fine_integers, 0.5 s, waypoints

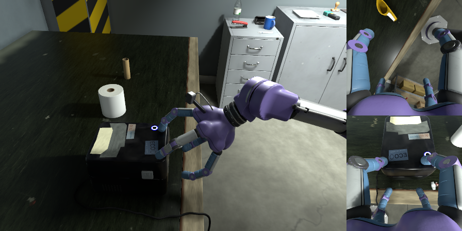R 622 -347 120, 71 20 -68, -27 -81 -52, 121, tips 0 -71 179, 73 -2 178, 0 69 179, -69 0 179. L 444 406 399, 0 0 -100, 0 -100 0, 195, tips 0 110 179, 110 0 179, 0 -110 179, -110 0 179. Camera 489 117 611, 23 -76 -61, -95 -31 2
62223,-34708,12029,-24769,6488,-9625,12052,0,-7112,17868,7293,-225,17847,33,6900,17866,-6926,-32,17860,44373,40576,39944,31415,1,6,19540,0,10978,17881,10987,0,17877,0,-10987,17877,-10986,1,17877

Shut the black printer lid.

61790,-34861,15781,-24833,6438,-9537,11029,0,-6730,17875,6711,25,17855,32,6741,17872,-6763,-33,17865,44401,40565,39936,31417,0,1,19540,0,10979,17881,10987,0,17877,0,-10986,17877,-10987,1,17877
